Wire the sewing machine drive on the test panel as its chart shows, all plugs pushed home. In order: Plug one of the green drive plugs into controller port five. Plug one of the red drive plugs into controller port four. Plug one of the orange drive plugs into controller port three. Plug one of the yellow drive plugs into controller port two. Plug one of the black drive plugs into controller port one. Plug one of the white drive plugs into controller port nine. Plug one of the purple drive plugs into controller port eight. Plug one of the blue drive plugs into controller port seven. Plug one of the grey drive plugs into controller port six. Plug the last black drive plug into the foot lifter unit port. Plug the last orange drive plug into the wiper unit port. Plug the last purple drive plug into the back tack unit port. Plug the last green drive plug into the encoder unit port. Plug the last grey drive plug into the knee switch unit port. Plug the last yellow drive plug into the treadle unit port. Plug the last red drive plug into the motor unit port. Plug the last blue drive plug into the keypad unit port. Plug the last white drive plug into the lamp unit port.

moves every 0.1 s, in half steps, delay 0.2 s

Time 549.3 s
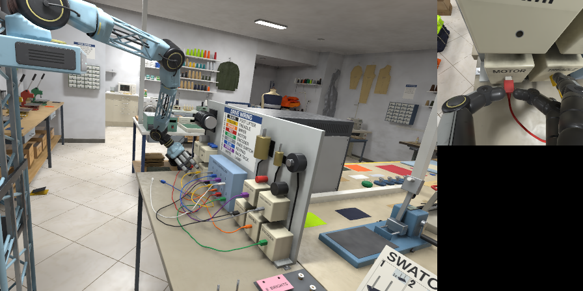C514 R469630615569571515529492405013t500479658i530594676m500515660r470594677e439479553

Rt500517490m500474484
Rt500520488m500470480
hold
R504500502499502498500
R506500501497502500500
R506500501497502500500
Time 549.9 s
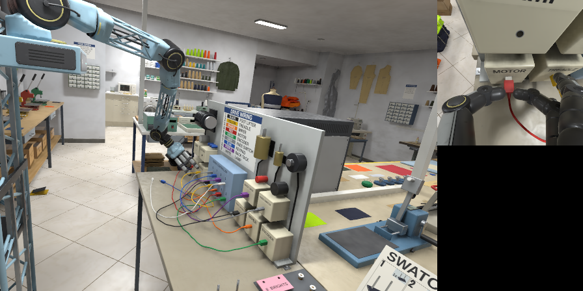C514 R469630615569571515529492405013t500480659i530595676m500515660r470595676e439479553

R506500501497502500500
R506500501496504498500
hold
R506500501496502501500
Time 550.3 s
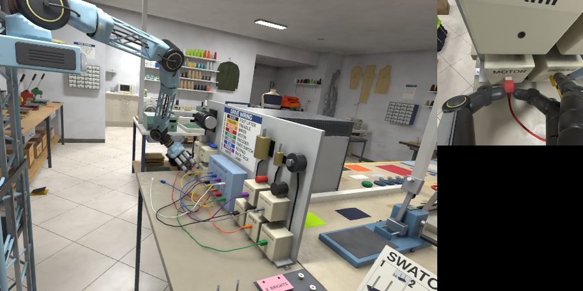C514 R469630615569571513528491404013t500480659i530595676m500515660r470595676e438480553

R506500501496502501500
hold
R506500501497504500500
R506500501496504498500
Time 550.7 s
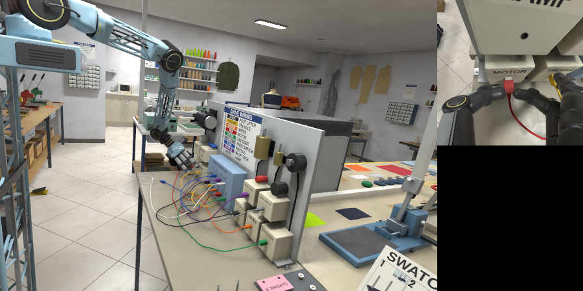C514 R469630616570571510526488404013t500480659i530595676m500515660r470595676e437480554

R507500500
R507500500496502498500
R507500500496502501500
R507500500496504501500
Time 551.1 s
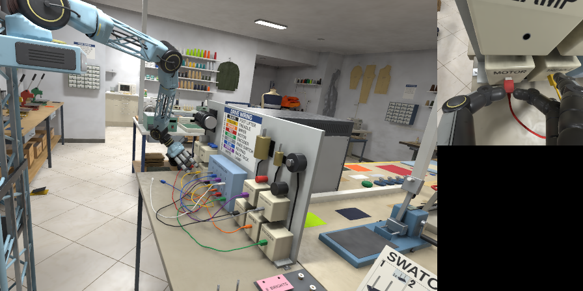C514 R469630616570571507524486404013t500480659i530595676m500515660r470595676e436481555

hold
R508500501496502498500
R510500500494502499500
R510500500494504499500
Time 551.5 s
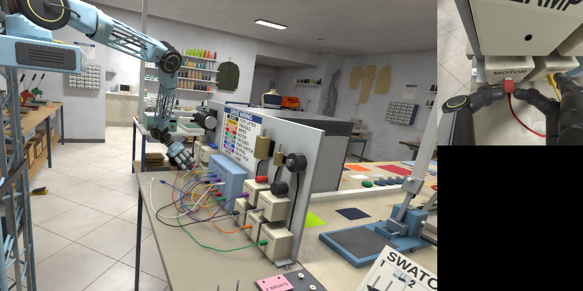C514 R469630616570571505523484404013t500480658i530595676m500515661r470595676e436482555

hold
R510500500496502498500
R510500500496502498500
R512500499494504499500
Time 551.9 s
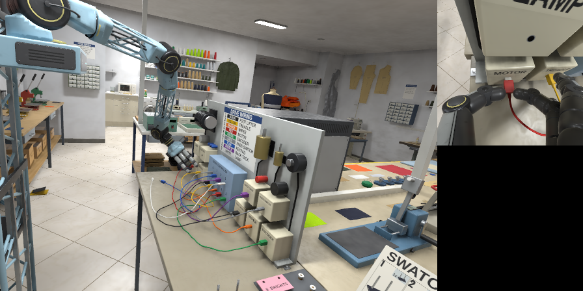C514 R469630616570571502521482404013t500480658i530595676m500516661r470595676e435483556

R516500501
R521498502
R524498503
R528498505
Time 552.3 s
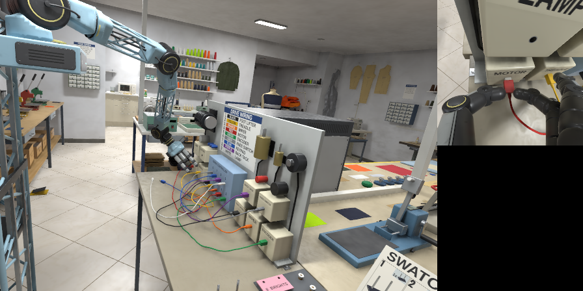C514 R469630616571571499520479404013t500480658i530595676m500516661r470595676e434483556

R528500505
R528500505500500497500
R524502503
R521504502
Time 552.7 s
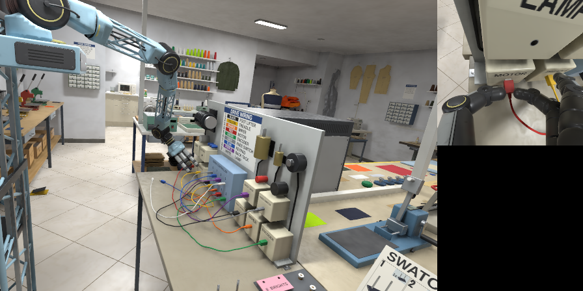C514 R470630616570571499520479404013t500480658i530595676m500516661r470595676e434484556

hold
R519504503
R516502501
R509500499
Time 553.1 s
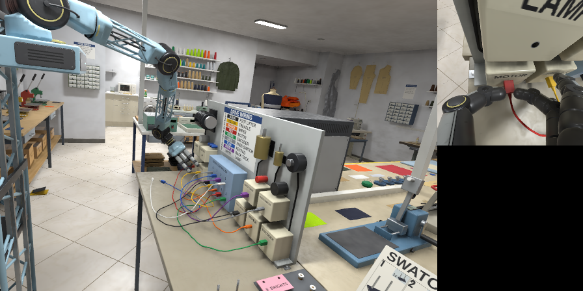C514 R471630616571571500520479404013t500480658i530595676m500516661r470595676e434484556

R505500497
R502500496
hold
R502502496
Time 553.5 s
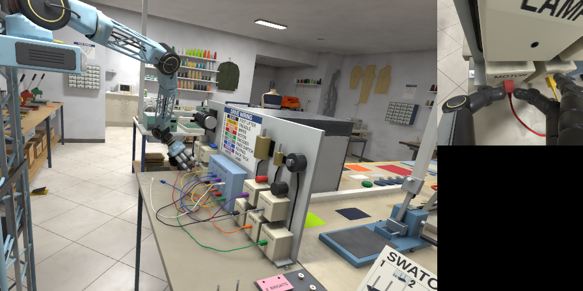C514 R471630616571570500520479404013t500480658i530595676m500516661r470595676e434484556

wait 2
Rt500510495m500483491
Rt500499500m500499500
Rm500501500
Rt500499500
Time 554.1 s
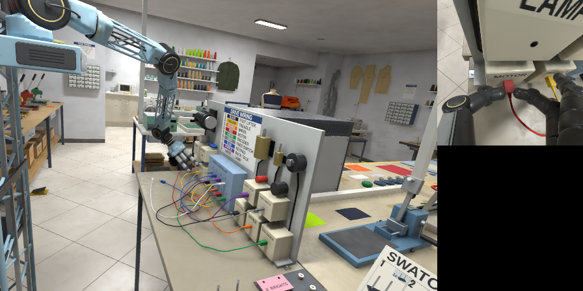C514 R471630616571570499520479404013t500480658i530595676m500516661r470595676e434484556

Rt500499500m500502500
Rt500498500m500502500
Rt500494500i500502499m500506500r500502499
Rt500493500i500515492m500508499r500514492
Rt500496500i500517491m500506499r500520489
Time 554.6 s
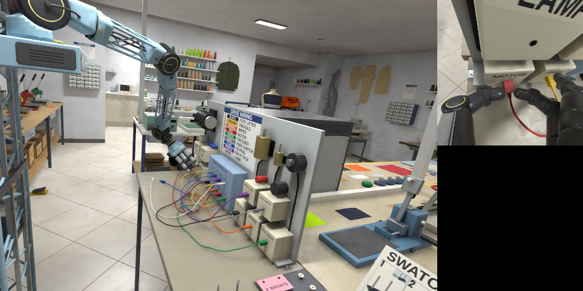C514 R471630616571570499520479404015t500479658i530595676m500517661r470595676e434484556

Rt500499500i500517490m500502499r500518489
Rt500501500i500516489r500516489
Ri500513490r500513490
Rt500501500i500510492r500509493
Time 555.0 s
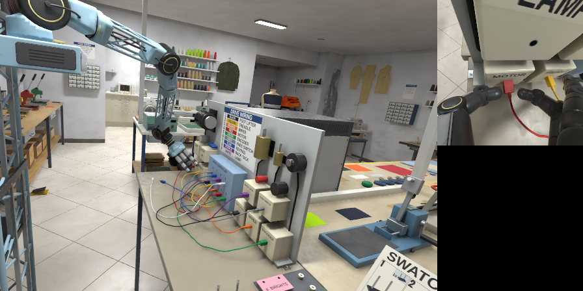C514 R471630616571570499520479404027t500473658i530610668m500524660r470612667e434484556

Rr500505496
Ri500503497
hold
R496492501
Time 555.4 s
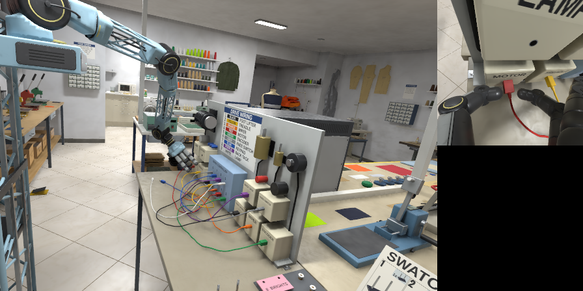C514 R471630616571570499520479404026t500474658i530623658m500523660r470624658e434484556

R488478501i500503497
R476464507
R464456518
R450448530500498500500
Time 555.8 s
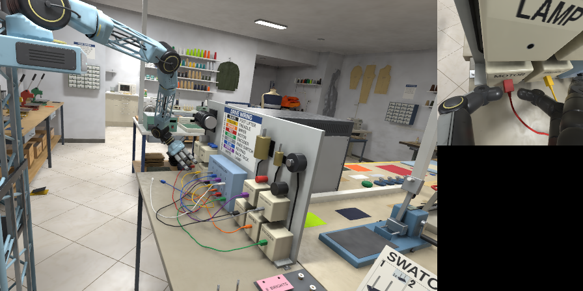C514 R469628616571570499520479404026t500474658i530622660m500523660r470624657e434482556

R435442536500492500500
R430448519500482500500
R442468487500472500500
R458486461500464500500
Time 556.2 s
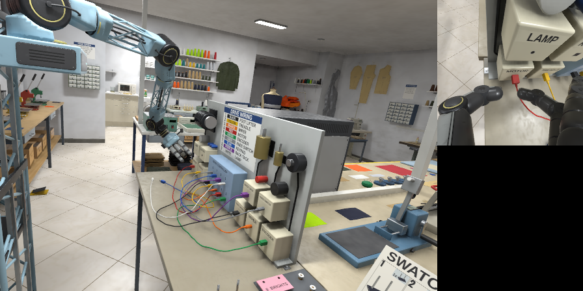C514 R458617622571570502524479405026t500474658i530622660m500523660r470624657e431474559

R470494453502460499500
R475498454502460499500
R479500456503460500500
R487502460501460502500
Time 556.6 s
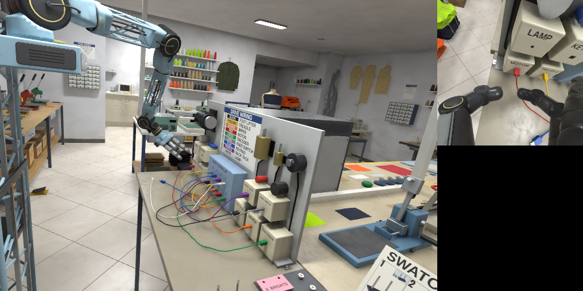C514 R450614615569570521546480414026t500474658i530622659m500523660r470624657e432463559

R494504463501460502500
R499506464503460500500
R500504466503460500500
R500506466503460500500
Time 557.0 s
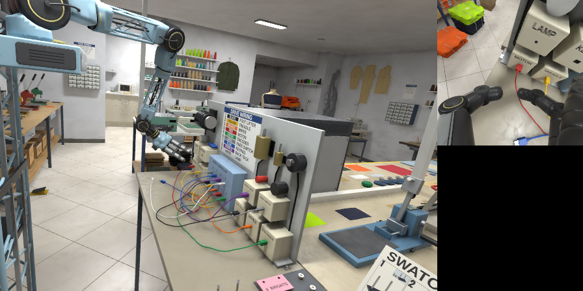C514 R447614608560570539569480430026t500474658i530622659m500523660r470624657e437459556

R500506466501460502500
R500506466501460502500
R502504467503460500500
R503506466504460502500
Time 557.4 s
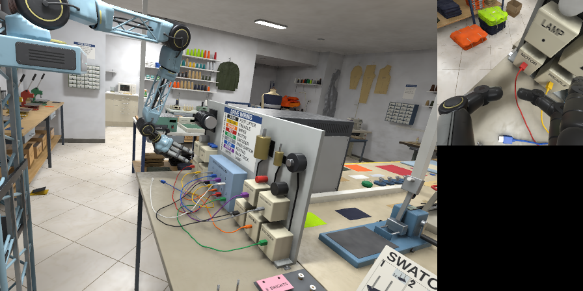C514 R446616601547569555585481451026t500474658i530622659m500523660r470624657e444457549

R502506467502460503500
R503506466502460503500e538500457
R502506467502460503500e538500454
R503506469502460503500
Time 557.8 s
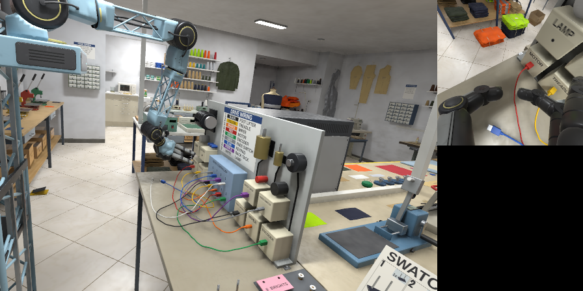C514 R446617595529569566595482476026t500475658i530622659m500523660r470624657e452457541

R504506471501460502500
R505506469501458502500
R504506471502458503500
R504506471502460503500e533504450
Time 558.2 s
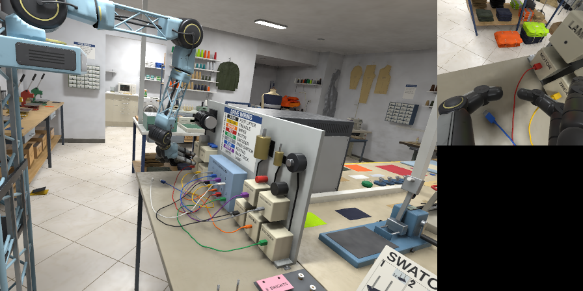C514 R446618589510569572598483503026t500475658i530622659m500523660r470624657e459457532

R503508469502460503500e526504460
R499514471501458502500e520510469
R498522472501458502500e512520482
R496532473500460503500e506528491
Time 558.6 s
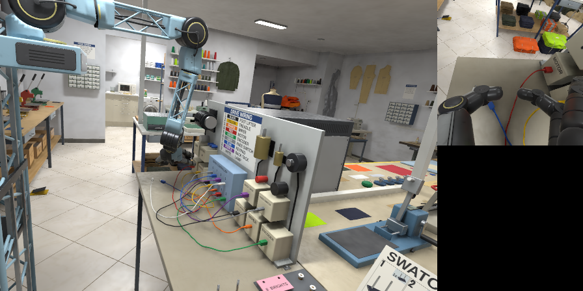C514 R445619582488568572594484530026t500475658i530622659m500523660r470624657e465457523

R492542474500460503500e500540503
R490544478500462503500
R488544479500466503500
R490538485500474503500
